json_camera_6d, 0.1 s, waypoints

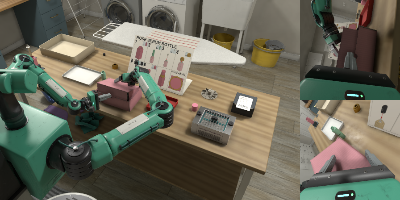R -164 -112 1589, -55 16 82, 84 4 55, 95. L -240 -25 1490, 82 -31 48, -3 81 58, 0. Base. Camera 1045, -1 -76 -65
{"right": {"position": [-0.164, -0.112, 1.589], "rotation": [-0.053, -0.985, 0.161, 0.836, 0.045, 0.547], "gripper": 0.095}, "left": {"position": [-0.240, -0.025, 1.490], "rotation": [0.566, 0.492, -0.662, -0.030, 0.814, 0.580], "gripper": 0.000}, "base": [0.000, 0.000, 0.000]}

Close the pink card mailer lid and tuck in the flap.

{"right": {"position": [-0.166, -0.103, 1.591], "rotation": [-0.126, -0.992, -0.017, 0.864, -0.118, 0.489], "gripper": 0.095}, "left": {"position": [-0.240, -0.025, 1.491], "rotation": [0.566, 0.492, -0.662, -0.030, 0.814, 0.580], "gripper": 0.000}, "base": [0.000, 0.000, -0.001]}
